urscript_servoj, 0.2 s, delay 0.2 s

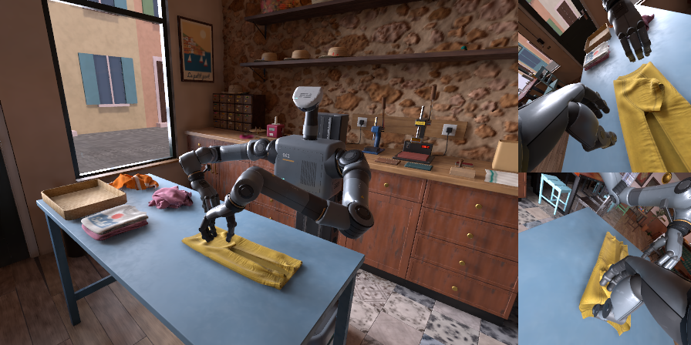R joints 21 76 -12 125 109 -74 -41, 454 -213 83, 1 1 -100, 8 100 1, 37, tips 17 20 124, 26 74 124, 6 73 124, -15 74 121. L joints 57 34 -38 98 75 -78 -12, 587 -12 108, 0 0 -100, -30 95 0, 38, tips 16 -20 124, 26 -74 125, 6 -74 124, -15 -74 121. Torso joints 536. Base. Camera 1111 549 562, -75 -59 -30, -62 78 2
servoj([0.3616, 1.3305, -0.2125, 2.1854, 1.8984, -1.2971, -0.7222]) # right
rq_move(156) # right
set_thumb([0.017, 0.020, 0.124]) # right
set_index([0.026, 0.074, 0.124]) # right
set_middle([0.006, 0.073, 0.124]) # right
set_ring([-0.015, 0.074, 0.121]) # right
servoj([0.9944, 0.5970, -0.6709, 1.7168, 1.3074, -1.3670, -0.2029]) # left
rq_move(155) # left
set_thumb([0.016, -0.020, 0.124]) # left
set_index([0.026, -0.074, 0.125]) # left
set_middle([0.006, -0.074, 0.124]) # left
set_ring([-0.015, -0.074, 0.121]) # left
set_torso([0.536])
set_base([0.000, 0.000, 0.0000])

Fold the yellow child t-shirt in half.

servoj([0.3467, 1.3051, -0.2565, 2.1905, 1.8445, -1.2647, -0.7289]) # right
set_thumb([0.017, 0.019, 0.124]) # right
set_middle([0.006, 0.074, 0.124]) # right
servoj([1.1285, 0.3798, -0.7563, 1.4719, 1.3508, -1.3444, -0.3826]) # left
set_thumb([0.017, -0.019, 0.124]) # left
set_base([0.000, 0.000, -0.0002])
